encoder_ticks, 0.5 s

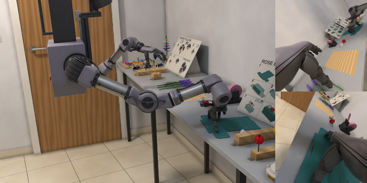R joints 56 19 51 48 -101 -74, 641 -361 796, 0 -1 -100, 32 95 -1, 96, tips 15 -38 106, 29 132 104, 5 136 104, -19 133 102, -45 125 82. L joints 30 45 117 74 -75 -9, 561 309 991, 33 -27 -90, -69 58 -43, 96, tips 15 12 123, 26 -105 124, 5 -106 125, -16 -106 122, -40 -102 103. Torso joints 291. Base. Camera -18 -1692 1419, 21 94 -28, 97 -23 -6
2688,2268,2626,2594,898,1202,96,15,-38,106,29,132,104,5,136,104,-19,133,102,-45,125,82,2388,2562,3382,2887,1195,1951,96,15,12,123,26,-105,124,5,-106,125,-16,-106,122,-40,-102,103,291,0,0,2048

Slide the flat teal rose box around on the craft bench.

2528,2231,2915,2527,968,1534,96,16,-37,107,29,132,104,5,132,106,-19,133,102,-45,126,82,2387,2567,3383,2891,1197,1952,96,15,12,123,26,-105,124,5,-106,125,-16,-106,122,-40,-102,103,290,0,0,2048
